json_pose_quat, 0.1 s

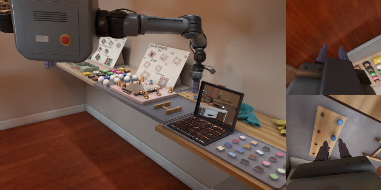R 373 -678 75, 0 0 -100, -95 30 0, 34. L 480 269 141, 0 0 -100, 99 -12 0, 38. Base. Camera -1100 -422 543, 94 4 -33, 6 -100 5
{"right": {"position": [0.373, -0.678, 0.075], "rotation": [0.001, -0.593, 0.805, -0.001], "gripper": 0.034}, "left": {"position": [0.480, 0.269, 0.141], "rotation": [0.000, -0.750, -0.662, 0.000], "gripper": 0.038}, "base": [0.000, 0.000, 0.000]}

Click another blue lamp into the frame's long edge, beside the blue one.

{"right": {"position": [0.370, -0.682, 0.063], "rotation": [0.000, -0.593, 0.805, -0.002]}, "left": {"position": [0.480, 0.270, 0.141], "rotation": [0.001, -0.750, -0.662, -0.001]}}
